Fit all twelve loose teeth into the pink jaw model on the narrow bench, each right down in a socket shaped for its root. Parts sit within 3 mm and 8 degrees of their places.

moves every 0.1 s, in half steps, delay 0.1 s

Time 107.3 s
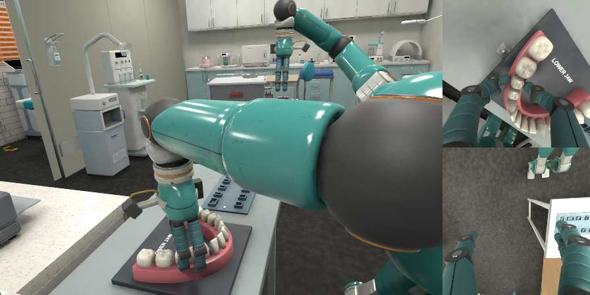C520 R553536500500600500471500404126t500425646i512574647m488574647e613510532 L481584349499600502457498590031t500521646i512482647m488466647e528521289

L500486500m500501500
L500466500m500504500
L503444499m500506500
L507430498m500506500
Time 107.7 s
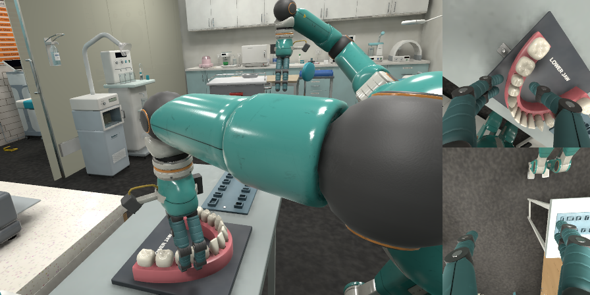C520 R553536500500600500471500404126t500425646i512574647m488574647e613510532 L481579349499600502457497590046t500531646i512471647m488465647e528519289

L519428493
L537436489
L546450487
L542462488
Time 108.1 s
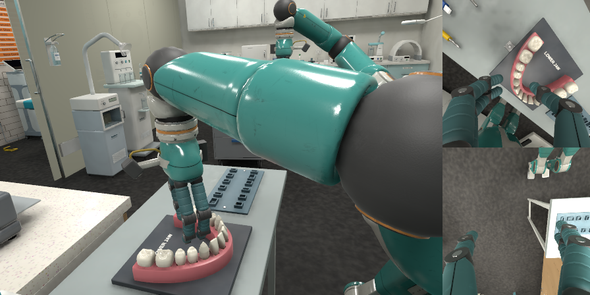C520 R553536500500600500471500404126t500425646i512574647m488574647e613510532 L487565347499600503457497590044t500531646i512470647m488469647e533517286

L528476490
L512490495
hold
hold
